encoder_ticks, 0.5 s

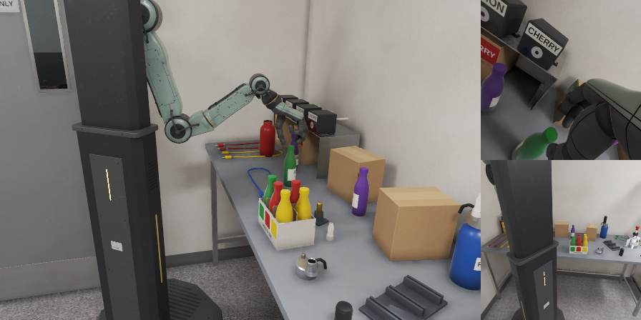R joints 66 9 116 3 -85 -4, 324 -477 197, 2 -5 -100, 48 -88 5, 38, tips 19 27 149, 31 85 150, 8 85 149, -14 48 80. Torso joints 757. Base. Camera -1008 -778 590, 88 34 -33, 36 -93 0
2799,2149,3370,2077,1078,2003,38,19,27,149,31,85,150,8,85,149,-14,48,80,757,0,0,2048

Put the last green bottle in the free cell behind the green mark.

2796,2147,3370,2078,1082,2008,38,19,28,149,31,85,150,8,84,149,-14,48,80,757,0,0,2048
